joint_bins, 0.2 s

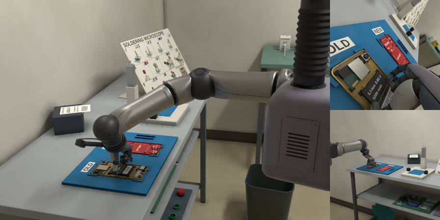R joints 91 0 71 61 76 100 -43, 552 12 16, 0 3 -100, 23 -97 -3, 32, tips 13 9 94, 13 69 93, 5 37 56, -9 35 50. Torso joints 721. Camera -53 769 586, 47 -80 -37, -87 -49 -4

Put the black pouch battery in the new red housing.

131 129 129 129 130 131 127 54 128 129 128 128 127 127 128 128 127 128 128 127 128
